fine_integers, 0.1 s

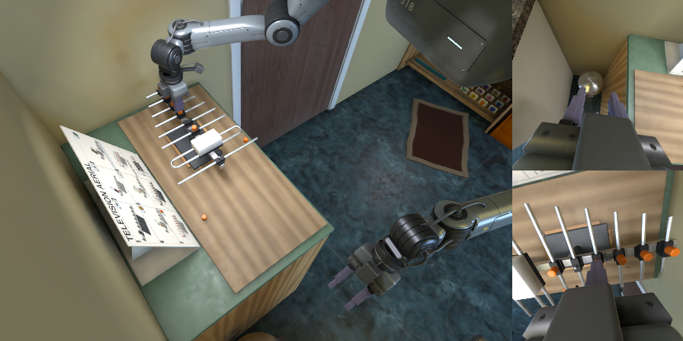R 529 -422 150, 0 0 -100, 22 -98 0, 0. L 371 317 207, 63 11 -77, 17 -99 0, 44. Base. Camera 642 371 967, -25 -48 -84, -91 42 4
52884,-42176,15028,31202,3425,5,0,37125,31716,20675,-28886,-2463,-10493,4355,0,0,0

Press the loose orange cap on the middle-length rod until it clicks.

52834,-42191,14791,31206,3415,17,0,37127,31718,20674,-28886,-2463,-10494,4355,6,-13,0
